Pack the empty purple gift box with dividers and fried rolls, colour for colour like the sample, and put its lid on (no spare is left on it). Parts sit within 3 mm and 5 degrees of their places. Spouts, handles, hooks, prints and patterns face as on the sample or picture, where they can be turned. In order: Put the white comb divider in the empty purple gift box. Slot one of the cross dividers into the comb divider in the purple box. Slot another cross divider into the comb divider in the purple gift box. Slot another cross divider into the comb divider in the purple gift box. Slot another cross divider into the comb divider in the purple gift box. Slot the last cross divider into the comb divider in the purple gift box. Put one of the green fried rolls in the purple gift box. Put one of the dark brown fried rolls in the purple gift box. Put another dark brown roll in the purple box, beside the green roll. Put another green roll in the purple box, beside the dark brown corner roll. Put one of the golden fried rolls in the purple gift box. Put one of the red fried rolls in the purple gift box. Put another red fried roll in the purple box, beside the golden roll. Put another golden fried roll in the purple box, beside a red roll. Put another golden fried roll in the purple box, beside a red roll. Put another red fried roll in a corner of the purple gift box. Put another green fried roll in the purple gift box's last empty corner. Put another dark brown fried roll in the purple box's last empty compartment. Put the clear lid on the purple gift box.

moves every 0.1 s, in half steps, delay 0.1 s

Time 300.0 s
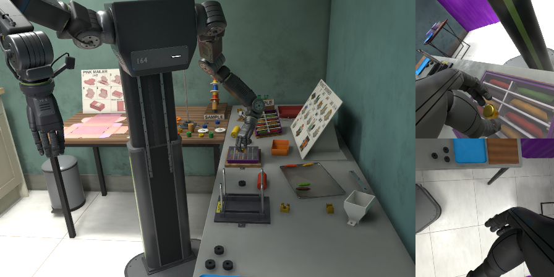C522 R409567436461571559540571441081t513490603i518589604m503590605r489590602l476588586e371486472 L534665620499600500560500580032t513484605i520439605m505439605r491466551l482466545e503566634

Lr500500502
Ll500500503
Lr500500502
Li500501500
Lr500500502
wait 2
L500488500
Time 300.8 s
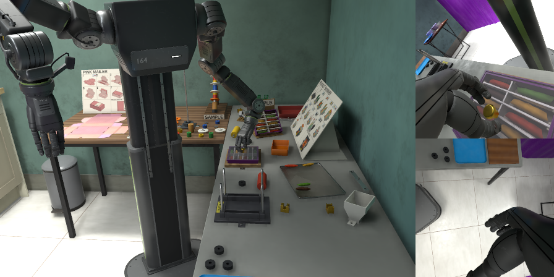C522 R409567436461571559540571441081t513490603i518589604m503590605r489590602l476588586e371486472 L534665620499600500560500580034t513484605i520438605m505437605r491466556l482467550e503566634

L500470500
L503444502
L510426503
L522416506
L532418504
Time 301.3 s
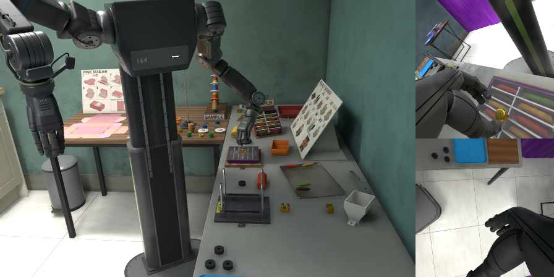C522 R409567436461571559540571441081t513490603i518589604m503590605r489590602l476588586e371486472 L535654620499600501560500580034t513484605i520438605m505437605r491466556l482467550e500560638

L535434503
L530454503
L519474504
hold
hold
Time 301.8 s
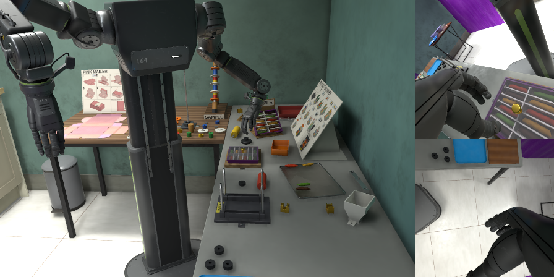C522 R409567436461571559540571441081t513490603i518589604m503590605r489590602l476588586e371486472 L541643621499600500560500580034t513484605i520438605m505437605r491466556l482467550e502553642

hold
hold
hold
hold
hold
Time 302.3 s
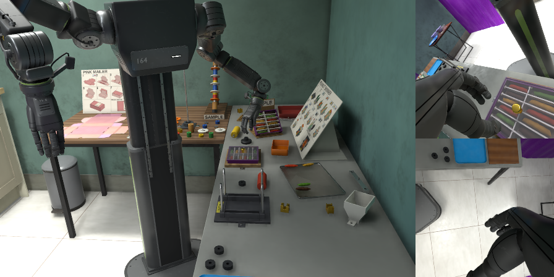C522 R409567436461571559540571441081t513490603i518589604m503590605r489590602l476588586e371486472 L541643621499600500560500580034t513484605i520438605m505437605r491466556l482467550e502553643

hold
hold
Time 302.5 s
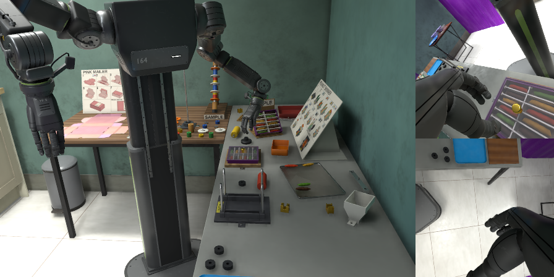C522 R409567436461571559540571441081t513490603i518589604m503590605r489590602l476588586e371486472 L541643621499600500560500580034t513484605i520438605m505437605r491466556l482467550e502553643

L500500500
done
